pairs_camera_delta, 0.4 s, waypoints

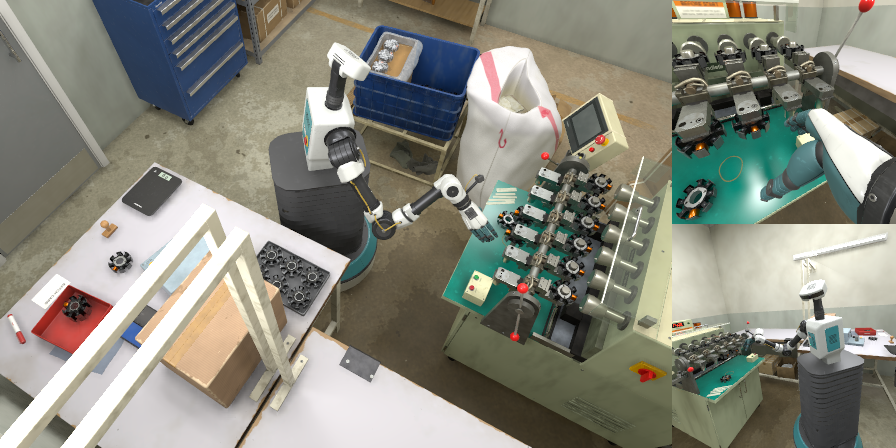R 582 1 1816, 58 31 75, 31 77 -56, 96, tips 16 -12 123, 21 105 124, 4 106 125, -13 106 122, -28 104 103. Base. Camera 2469, 0 -53 -85

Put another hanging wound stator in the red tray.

position x=+0 y=+29 z=+48 rotation rx=-0.4 ry=+5.2 rz=+8.4 index index_x=+0 index_y=+0 index_z=+0 middle middle_x=+0 middle_y=+0 middle_z=+0 ring ring_x=+0 ring_y=+0 ring_z=+0 little little_x=+0 little_y=+0 little_z=+0 | base forward=+0 left=+0 turn_left=+0.0
